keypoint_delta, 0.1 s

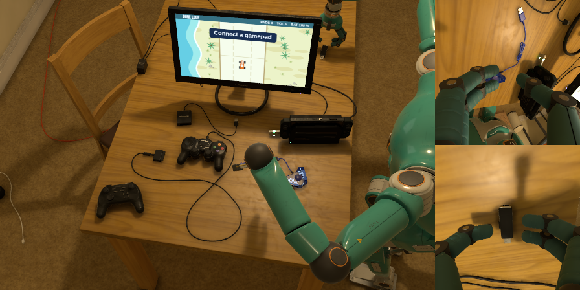R 358 1308 1355, 0 100 0, 95 0 -32, 34, tips 0 -26 129, 12 25 130, -12 25 130. L 75 1179 714, 12 90 43, -12 -42 90, 23, tips 0 21 145, 12 -19 147, -12 -19 146. Base. Camera 2097, -5 83 56, 100 6 0

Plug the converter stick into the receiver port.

R498521501504500498496500501t500501500i500500500m500500500 L500500500499498504500502496t500500500i500499500m500499500 B500500500
